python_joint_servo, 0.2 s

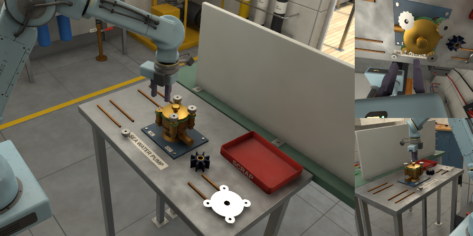R joints 11 26 -8 91 -17 75 118, 553 -147 155, -1 1 -100, 36 -93 -1, 34. Torso joints 477. Base. Camera 31 -811 717, 52 61 -60, 78 -63 4
arm.servo_j([0.190, 0.449, -0.143, 1.590, -0.296, 1.318, 2.052])
arm.gripper.move(0.034)
torso.move(0.477)
base.move(0.000, 0.000, 0.000)

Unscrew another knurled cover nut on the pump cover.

arm.servo_j([0.197, 0.568, -0.222, 1.398, -0.280, 1.417, 2.225])
